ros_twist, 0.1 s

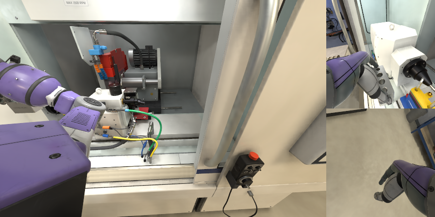R 60 -372 640, -48 4 -88, 68 -62 -39, 13, tips 14 27 125, 15 67 125, 6 43 74, -10 40 66. L 38 805 1236, 35 31 -88, 63 -77 -2, 59, tips 14 3 125, 14 -97 126, 7 -45 62, -10 -43 56. Base. Head 37 31. Camera 75 55 1457, 68 52 -52, 60 -80 0

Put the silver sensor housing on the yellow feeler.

right_twist: {linear: {x: 0.000, y: 0.000, z: 0.000}, angular: {x: 0.00, y: 0.00, z: 0.00}}
right_gripper: {position: 0.013}
right_thumb: {thumb_x: 0.000, thumb_y: 0.000, thumb_z: 0.000}
right_index: {index_x: 0.000, index_y: 0.000, index_z: 0.000}
right_middle: {middle_x: 0.000, middle_y: 0.000, middle_z: 0.000}
right_ring: {ring_x: 0.000, ring_y: 0.000, ring_z: 0.000}
left_twist: {linear: {x: 0.211, y: 0.097, z: 0.023}, angular: {x: 0.00, y: 0.00, z: 0.00}}
left_gripper: {position: 0.044}
left_thumb: {thumb_x: 0.000, thumb_y: 0.000, thumb_z: 0.000}
left_index: {index_x: 0.000, index_y: 0.000, index_z: 0.000}
left_middle: {middle_x: 0.000, middle_y: 0.000, middle_z: 0.000}
left_ring: {ring_x: 0.000, ring_y: 0.000, ring_z: 0.000}
cmd_vel: {linear: {x: 0.000, y: 0.000}, angular: {z: 0.00}}
head: {pan: 0.00, tilt: 0.00}
